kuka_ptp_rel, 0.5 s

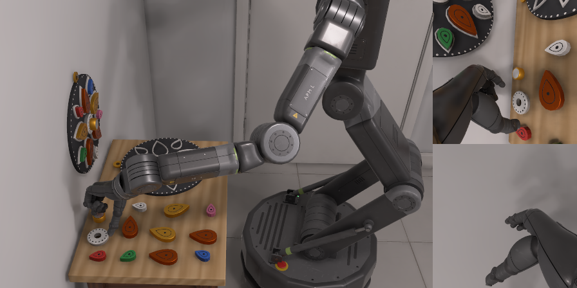R joints 87 36 -64 118 -158 73 -37, 549 -41 1312, 62 76 -20, 78 -61 11, 96, tips 15 -12 123, 21 106 124, 4 106 125, -13 107 122, -28 104 102. L joints 21 46 12 55 66 -58 -85, 489 629 818, 26 35 -90, -81 59 0, 46, tips 15 -5 125, 15 -89 126, 6 -44 75, -10 -40 66, -22 -39 60. Torso joints 335. Base. Camera 0 1349 1685, 21 -76 -61, -96 -27 0

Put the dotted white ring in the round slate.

L: PTP_REL {A1 6.81, A2 -1.14, A3 -2.08, A4 -9.98, A5 -0.11, A6 1.93, A7 -5.15}
L: GRIP(46.5)
